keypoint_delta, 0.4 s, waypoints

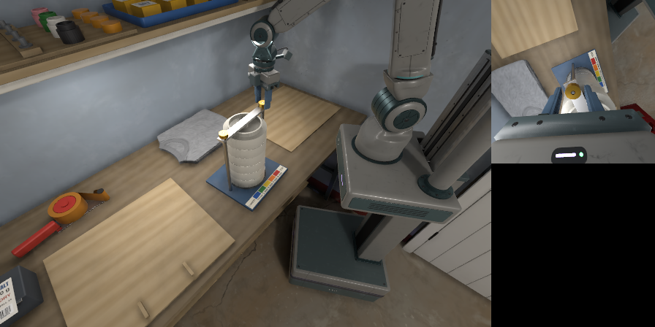R 48 433 707, 0 100 0, 56 0 -83, 43. Base. Camera 736, -2 73 69, 100 3 0

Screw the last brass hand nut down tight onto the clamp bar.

R500487500498500504502500496 B500500500
